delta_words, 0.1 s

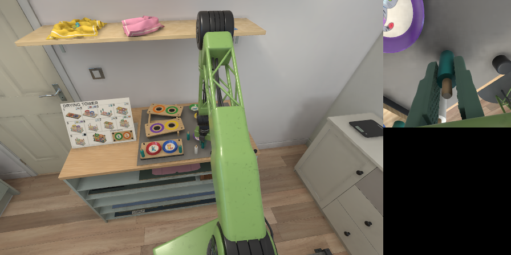R 75 888 751, 0 100 1, 93 0 -37, 19. Base. Camera 921, 0 69 72, 100 0 0

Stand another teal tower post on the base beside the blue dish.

R up 5 tipaway 0 close 10 B500500500
